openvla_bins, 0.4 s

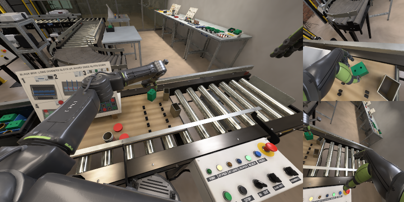R 355 -96 254, 0 68 73, 18 -72 67, 96, tips 15 -12 123, 21 106 124, 4 106 125, -13 107 122, -28 104 102. L -2 -92 717, 20 60 78, 81 34 -47, 37, tips 15 -11 124, 15 -83 126, 6 -44 74, -10 -40 66, -22 -39 60. Base. Head 10 47. Camera 556, 0 -68 -73

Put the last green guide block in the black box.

128 128 128 128 128 128 255 128 128 128 128 128 128 128 128 128 128 128 128 128 128 128 129 136 137 126 127 127 98 128 128 128 128 128 128 128 128 128 128 128 128 128 128 128 128 128 128 128 128
